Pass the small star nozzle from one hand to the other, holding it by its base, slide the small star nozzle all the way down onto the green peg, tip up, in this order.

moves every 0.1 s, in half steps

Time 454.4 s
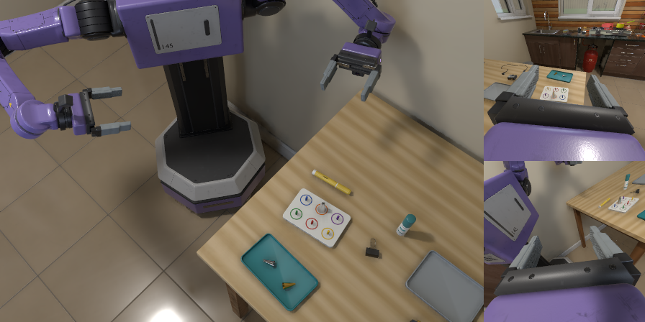C560 R421727419590528534532512406094e322715467 L556716421453513413415519549094e520654479

hold
R500504500 L500504500
R500518500e500518500 L500518500e500518500
R500536500e500536500 L500536500e500536500
R500554500e500552500 L500554500e502552499
R500566500e500556500 L500566500e506558495
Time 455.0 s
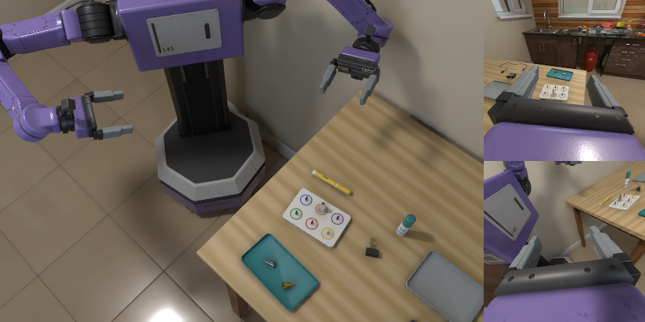C560 R421732419590528534532512406094e322720467 L556721421453513413415519549094e520659478

R500562500e500556500 L500562500e505556496
R500558500e500554500 L500558500e503554498
R500552500e500552500 L500552500e500552500
R500548500e500552500 L500548500e498552501
R500538500e500550500 L500538500e492550506
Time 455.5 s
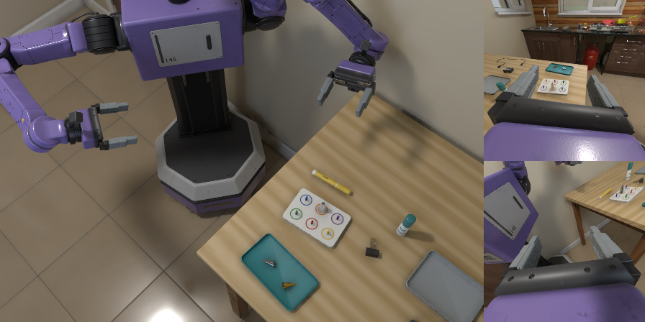C560 R421744419590528534532512406094e321731467 L556733421453512413415519549094e521670478

R500522500 L500522500
hold
hold
hold
hold
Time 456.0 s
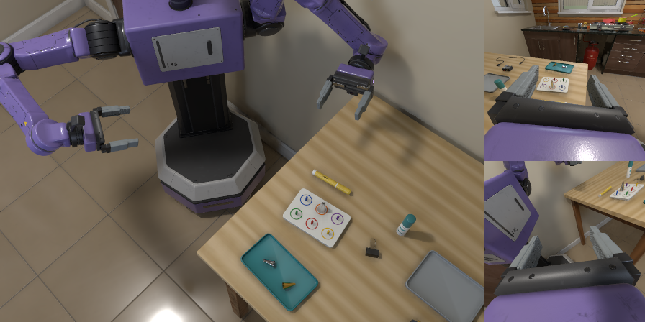C560 R421747419590528534532512406094e322735467 L556736421453513413415519549094e519674479

hold
L500502497
L503504490503498500500
L505508478506498501500
L506512462510496503500e500506490
L507518448512496503500e502508486
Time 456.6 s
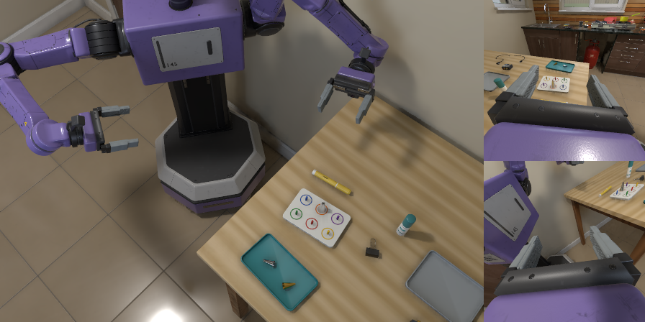C560 R421747419590528534532512406094e322735467 L557737418453515413414517549094e519675477

L507524435515494506500e502510483
L506530424519492505500e500514477
L505538409521488504500e497516474
L502544399522486503500e496520470
L497550387525484503500e495524465
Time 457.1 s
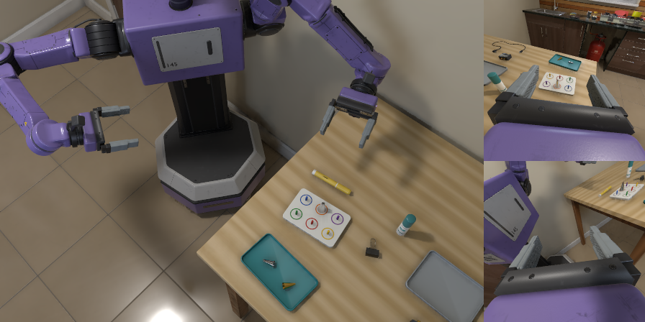C560 R421747419590528534532512406094e322735467 L558744402458524413411508545094e520678473

L491554379525482503500e494526464
L484560370527480502500e493528459
L476566366526478500500e493532459
L467568362526476500500e492534458
L459568364524472499500e490536459
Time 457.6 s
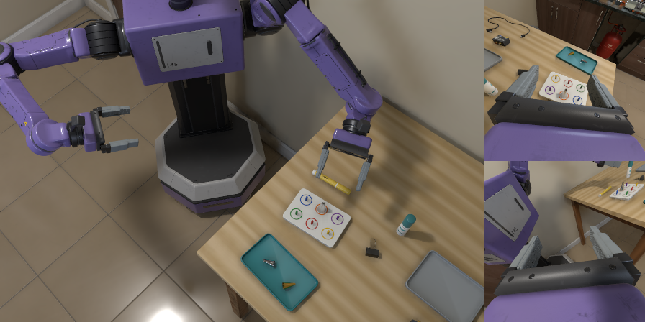C560 R421747419590528534532512406094e322735467 L554756375468540414406499534094e519684464

L451564365522470498500e490538459
L442562370520468497500e489540460
L436556375517464499500e489542460
L431550384516462500500e487544462
L428540394511458501500e487544464
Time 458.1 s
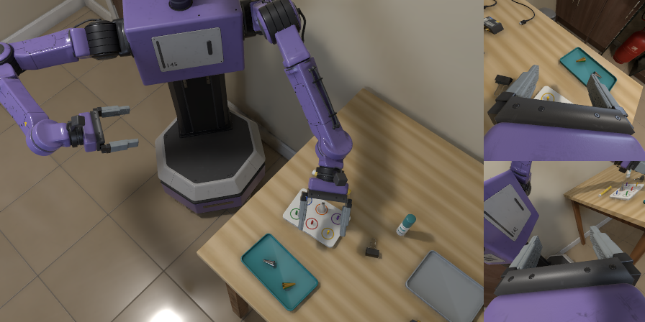C560 R421747419590528534532512406094e322735467 L544768350485551415401496515094e518692456

L427532405510456503500e488546466
L428524419508452507500e487546467
L434516433507450509500e486546470
L439510449507448512500e485546471
L445504462506448513500e484546474
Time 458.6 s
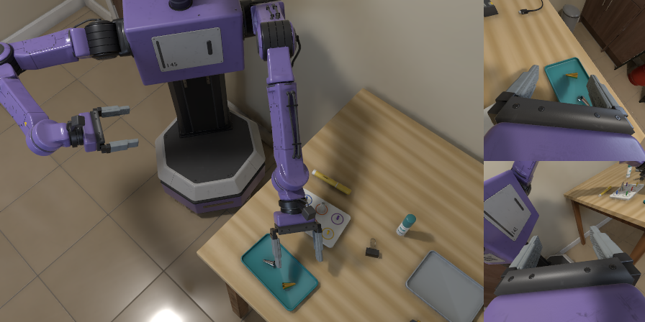C560 R421747419590528534532512406094e322735467 L529774331513558419403492479094e516702449

L453502476505446516500e486546476
L460500488505446519500e488544479
L468500502506446521500e488540479
L473500511509446521500e490540485
L479502519509448521500e490538485
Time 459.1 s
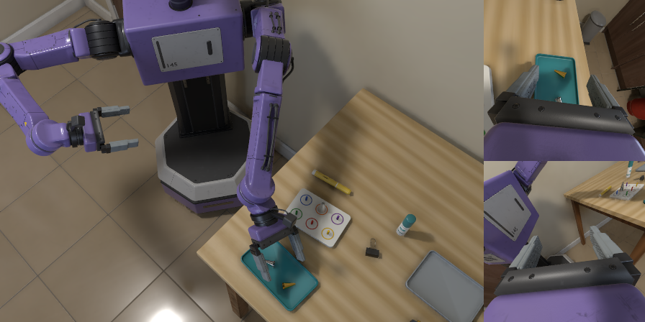C560 R421747419590528534532512406094e322735467 L521774328532563430417483447094e513711445

L484504525509450521500e490534487
L488506530509454521500e493528491
L489508532511458520500e494528492
L491508530509464518500e494524492
L491508527510468515500e493524495
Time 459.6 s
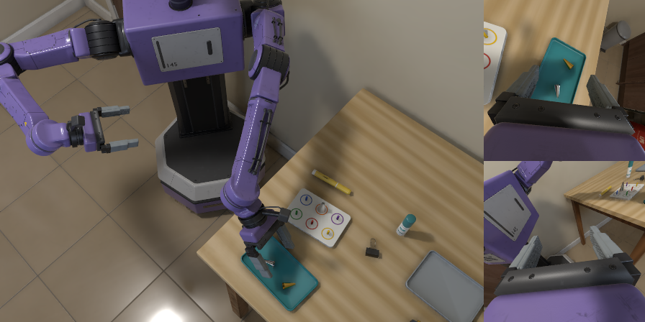C560 R421747419590528534532512406094e322735467 L517775334543574449445476420094e512717443

L493506523507474512500e498518497
L493504521506480511500
L497504515505486506500
hold
hold
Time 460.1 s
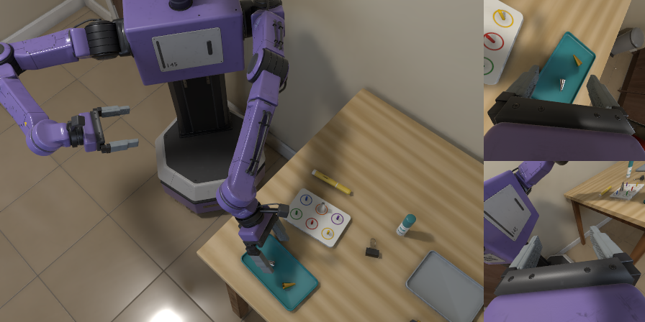C560 R421747419590528534532512406094e322735467 L516776338545579458458476412094e511720442

hold
hold
L502502499498500501460
L500506497498500501460
L501514494500502500460
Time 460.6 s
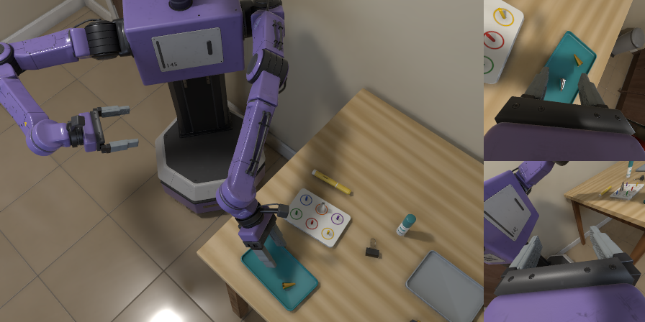C560 R421747419590528534532512406094e322735467 L516777338545579458459476412054e511720442

L502524493501502502471
L503530490
L504534489500502500500
L503534488500504500500
L501532489
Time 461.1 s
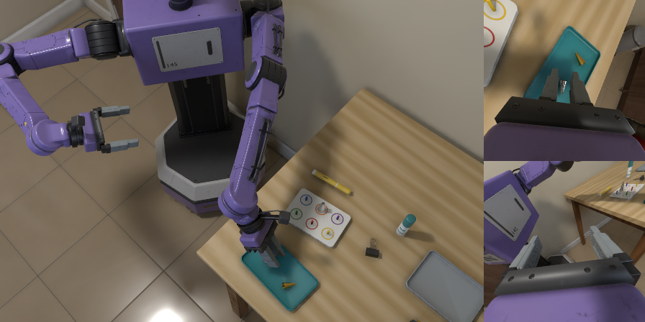C560 R421747419590528534532512406094e322735467 L517782337544580458458477412025e510726441

L501524492
L501516494
hold
hold
hold
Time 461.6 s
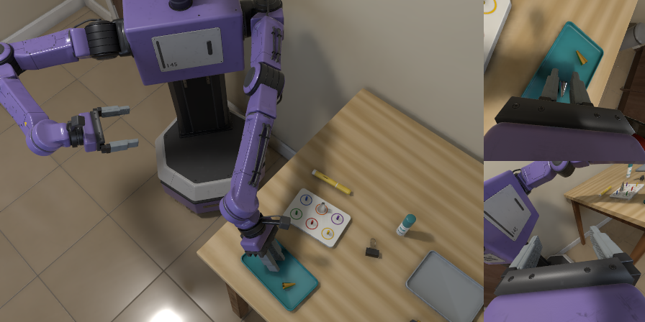C560 R421747419590528534532512406094e322735467 L517786335543580458457477413025e509730440

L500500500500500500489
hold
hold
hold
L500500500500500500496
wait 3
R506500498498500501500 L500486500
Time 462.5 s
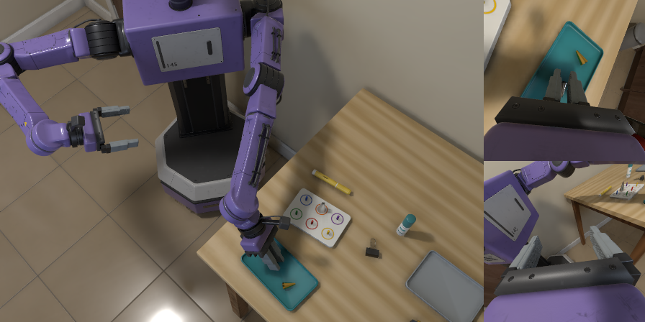C560 R421747419590528534532512406094e322735467 L517786335543580458457477413017e509730440

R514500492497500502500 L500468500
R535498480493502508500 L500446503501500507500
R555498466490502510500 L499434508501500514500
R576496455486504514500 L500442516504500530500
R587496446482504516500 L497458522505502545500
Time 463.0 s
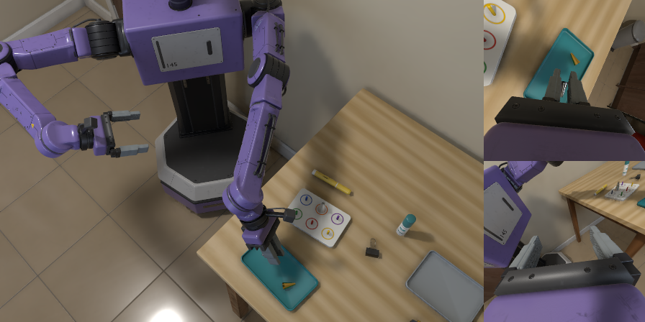C560 R430747413588536532531509405094e325727460 L516776336535584458459474413018e512723441

R594494441481504518500 L496470527505502557500
R595494440482506519500e568436425 L492474529505500565500
R595494440482506519500e571452428 L489474532507500566500
R594496441481506518500e574466429 L489476532507500566500
R594494441481506518500e580466434 L488476533507502566500
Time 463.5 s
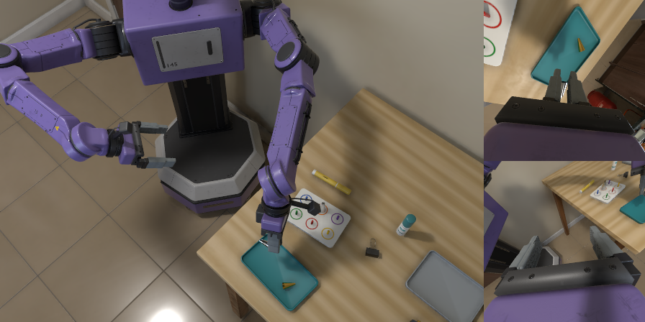C560 R449746401582551524528501404094e339713445 L515770342496592462474462411017e530715446

R596494441481506518486e584468438 L489478532507502566500
R596494441481506518500e593464444 L488478533507502566500
R596496441481506518479e600462452 L491478533507502566500
R595496440481506518500e604460458 L488476533505502567500
R595496440481506518488e611464463 L488476533505500567500
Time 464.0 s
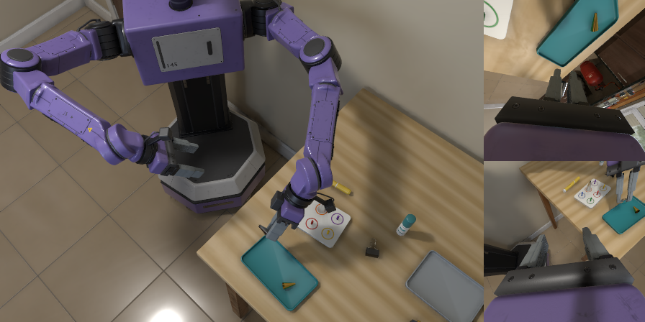C560 R469745389575564514525492404056e359706433 L512766349454582466492457410017e545719451

R595494440481504518500e616468469 L485476532508500568500
R595496440481504518488e621474475 L485478532508500568500
R594496438481506518500 L485476532507502566500
R593496437481506518500 L485476532505502567500
R594496438481506518500 L485474532505502567500
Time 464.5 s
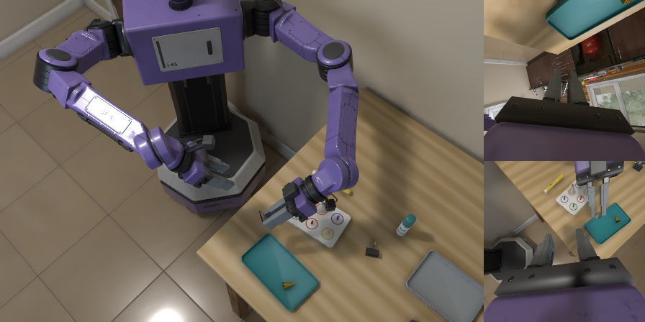C560 R488744376566575504525483405044e384701428 L509760356421553469511462408017e557728456

R592496439481506518500 L485474532507500566500
R588498443481504518500 L485476530506500562500e534566524
R579496448481504515500 L486478527505500555500e525572519
R560496463486504511500 L491482520502502542500e515564516
R539496475 L496488514501502527500
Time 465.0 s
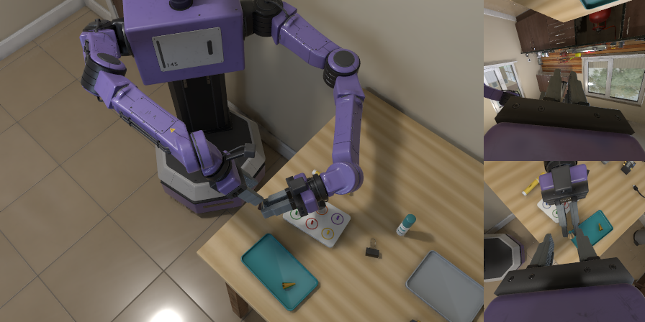C560 R504744366557582494525475406044e411705428 L506756361407520471523472407017e563740461

L496494508501500514500
hold
L498500501501500502500
L500500500
hold
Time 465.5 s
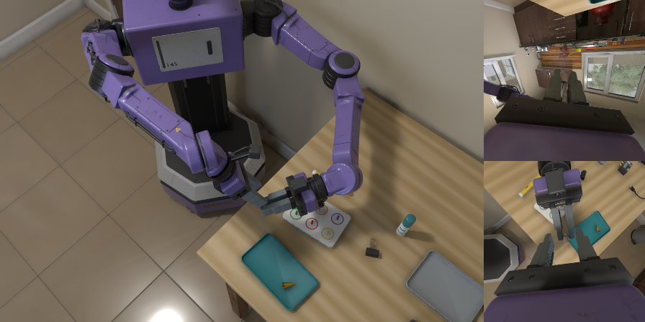C560 R506744365557582492524474406044e416707429 L506755362406516471524474407017e564743461

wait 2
R502504499
R506510498498500501500
R510524497
R513532494
R511530494
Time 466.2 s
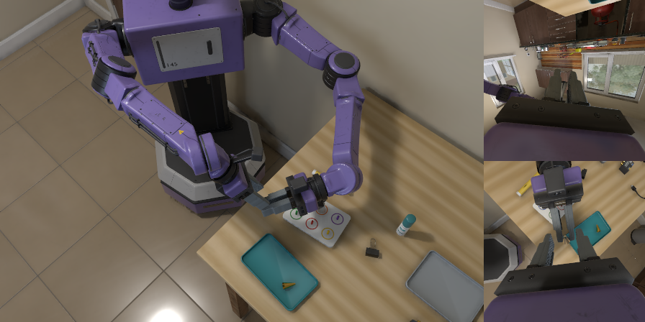C560 R507747365557582492525474407044e417709428 L506755362406517471524474407017e564743461

R508522494
hold
hold
hold
R500500500500500500467
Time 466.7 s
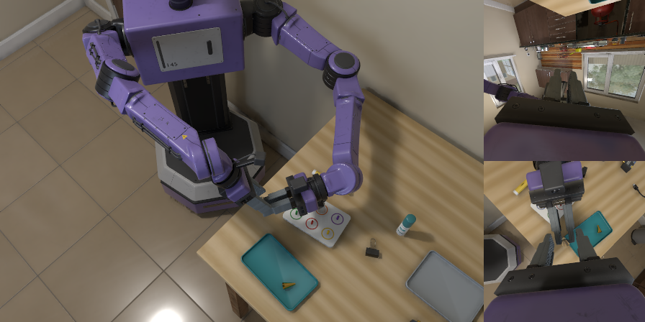C560 R508749364557582492525474407044e418711428 L506755362406517471524474407017e563743461

hold
hold
hold
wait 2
R500500500 L500500500500500500527
hold
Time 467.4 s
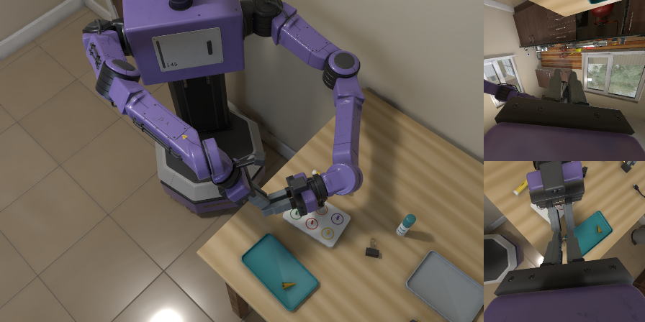C560 R508749364557582492525474407014e419711428 L506755361406517471524474407017e564743461

hold
hold
L508496504
R501500502 L526490510
R511508504503506498500 L556478522500500500527
R529522510508516491500 L589466534
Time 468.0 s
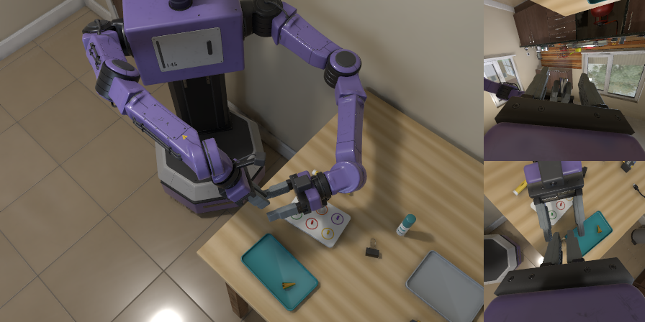C560 R509750364557582492524474406014e419711428 L509754363406517471524474407071e565742463

R554540516516528485500 L613458546500500500523
R576558522522540480500 L626454553
R590574526527548476500 L626454556
R595588529530550474500 L620458555
R585590527527546476500e529556498 L600464548
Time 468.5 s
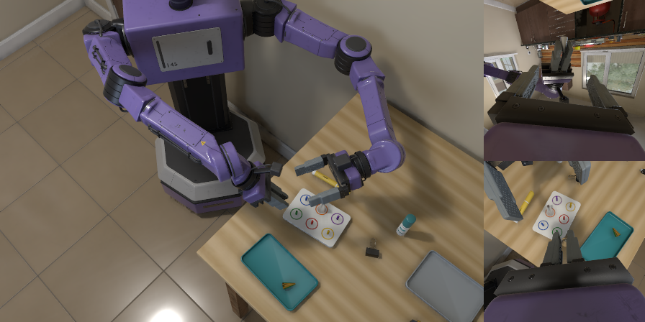C560 R523762368564576488495488401014e422717428 L534745373406517470525474407094e573738472

R567586521522536480500 L570474534
R543568512514524486500 L539484520
R522546505507514492500 L517492509
R508524501
hold
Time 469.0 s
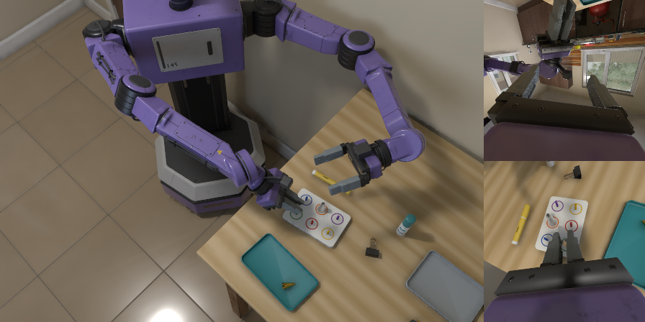C560 R532775371569571484477500403014e426725428 L543742378406517471524474407094e574737475

hold
hold
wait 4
R501506502
R501512502502500499500
R501520502
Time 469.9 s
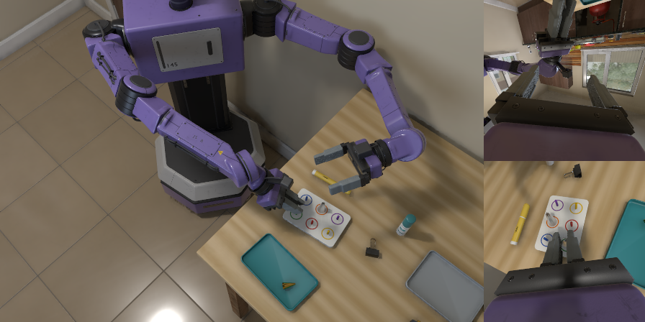C560 R533776371569571484477500403014e427726428 L543742378406517471524474407094e574737475

R501522502
R500526500
R500526500
R500526500
R500524500
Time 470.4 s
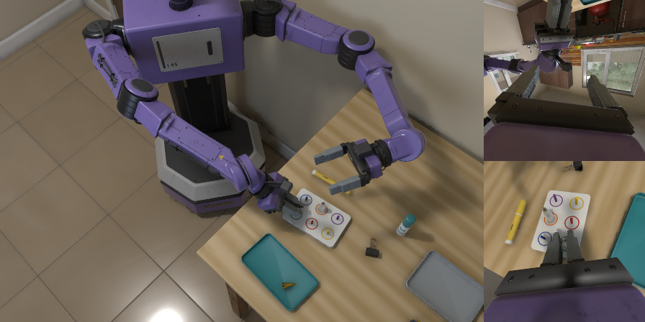C560 R533781371569571484477500403014e427729427 L543742378406517471524474407094e574737475

R500520500
R500514500
hold
hold
hold
R500500500500500500500
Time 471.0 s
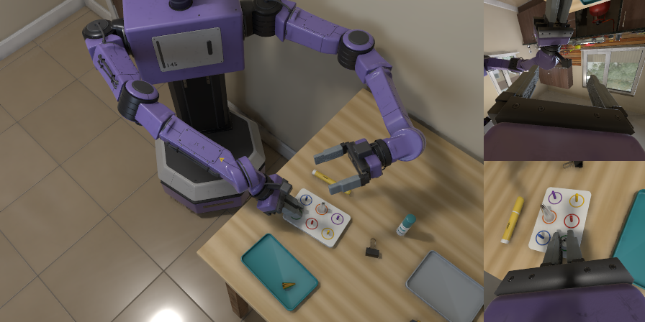C560 R533783371569570484477500403014e427730427 L543742378406517471524474407094e574737475

hold
hold
hold
R500500500500500500520
hold
hold
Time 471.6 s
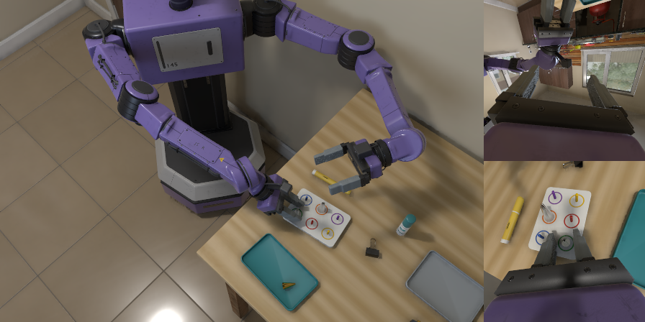C560 R533783371569570484477500403034e427730427 L543742378406517471524474407094e574737475

R500500500
hold
R497486500501500502500
R491468502501500502503
R471436508
R444410514500500500533
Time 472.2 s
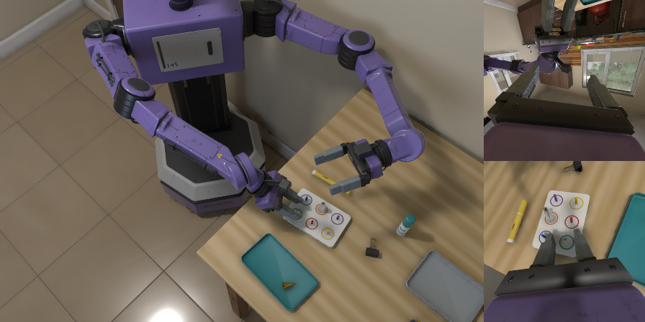C560 R531778371569571484477500403052e425727427 L544742378406516471524474407094e574737475

R418406519
R402420524500498500527
R413448523
R437468517
R466486509
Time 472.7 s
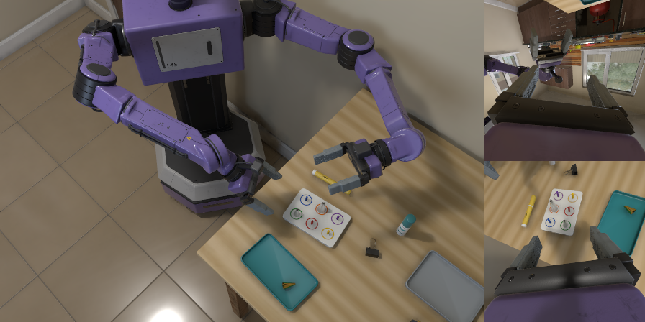C560 R515765375569570483477500403094e405710424 L543742378406517471524474407094e574737475

R485494504501500502500
hold
hold
hold
hold
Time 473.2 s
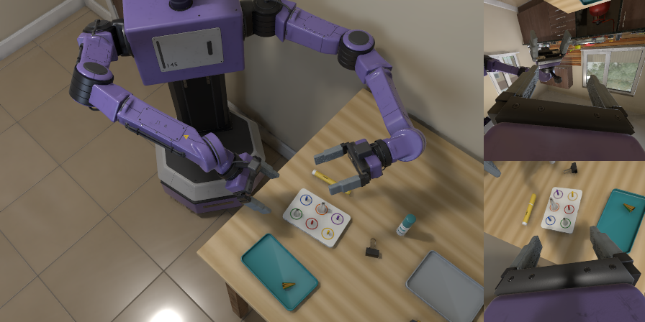C560 R514764376569571484477500403094e403709424 L543742378406517471524474407094e574737475

hold
hold
hold
hold
hold
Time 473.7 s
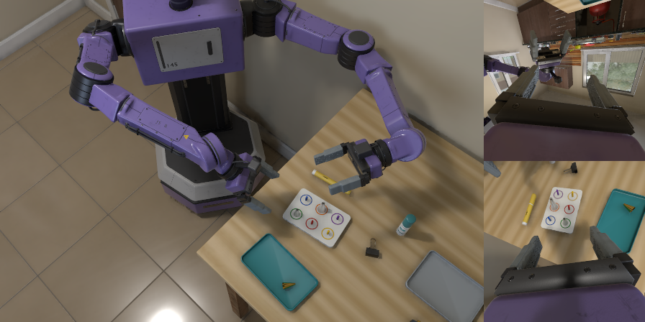C560 R514764376569571484477500403094e403709424 L543742378406517471524474407094e574737475

done
